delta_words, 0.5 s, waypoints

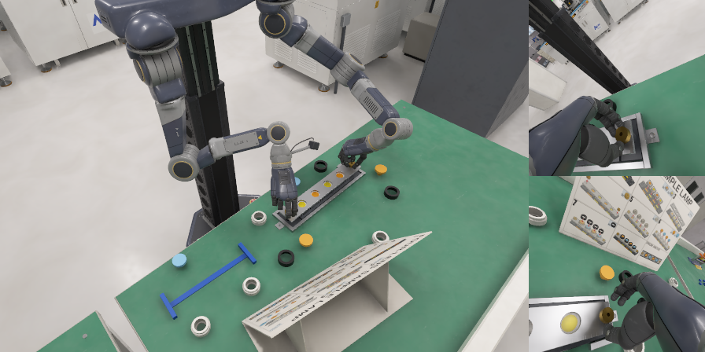R 51 838 672, 0 100 0, 12 0 -99, 38, tips 15 20 124, 24 74 126, 6 73 126, -10 40 66, -21 39 60. L 285 858 880, -1 100 0, 87 0 -49, 13, tips 9 -34 123, 23 -66 126, 6 -59 124, -10 -43 56, -22 -41 51. Base. Camera 906, -2 72 69, 100 3 0

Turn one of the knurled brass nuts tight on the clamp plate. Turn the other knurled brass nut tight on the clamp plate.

R right 0 open 1t500500500i500500500m500500500r500500500l500500500 L right 1 away 3 cw 4 close 13t508477492i498517495m500509495r500500500l501500500 B500500500
